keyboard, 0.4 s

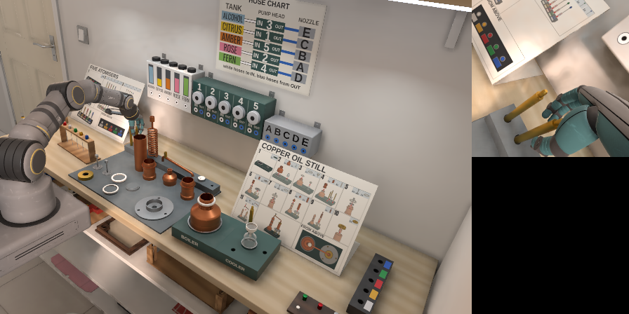R -370 719 1416, 0 100 0, 28 0 96, 28, tips 13 19 105, 20 59 105, 6 60 106. Base. Camera 1590, 4 49 87, 100 -9 0

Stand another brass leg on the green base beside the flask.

> d1 s1
